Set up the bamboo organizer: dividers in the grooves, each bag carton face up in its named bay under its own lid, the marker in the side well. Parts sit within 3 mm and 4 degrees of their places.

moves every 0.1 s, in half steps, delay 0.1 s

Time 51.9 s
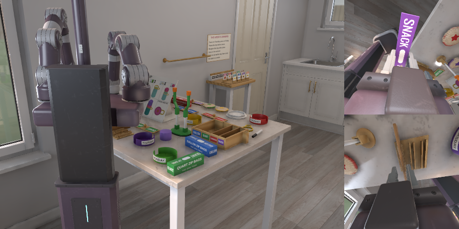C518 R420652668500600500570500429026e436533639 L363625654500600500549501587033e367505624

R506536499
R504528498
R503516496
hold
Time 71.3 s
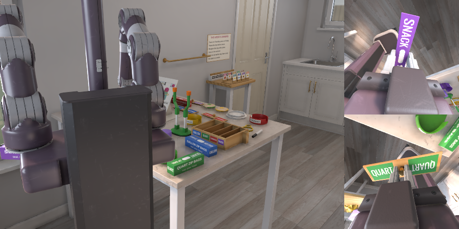C518 R459626559500600500597500475017e473506531 L366625509500600500502500600033e383505485

B435478537
B438479535
B442480532
B447482530
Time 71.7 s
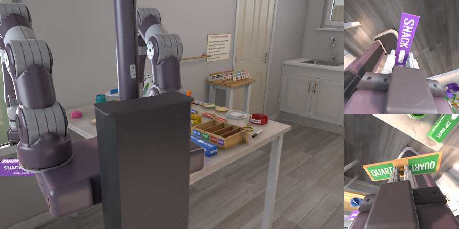C518 R469626542499600500599501485017e484507518 L381625483500600500492500600033e398505464

B453484527
B459486523
B467489519
B476492514
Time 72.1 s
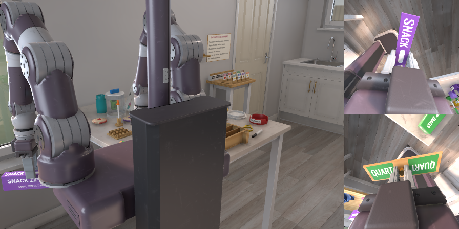C518 R478626530499600500600501492017e495507505 L395625464500600500484500599033e414505445

B485495508
B493498503
B495494502
B490484503
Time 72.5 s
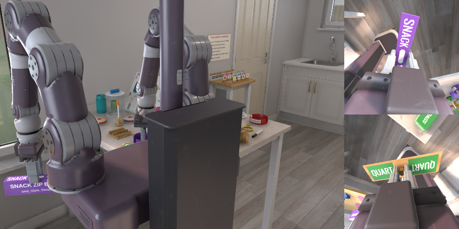C518 R481626526499600500600501494017e500507501 L399625459500600500482500598033e421505438

B483473504
B476463506
B471455508
B468450509
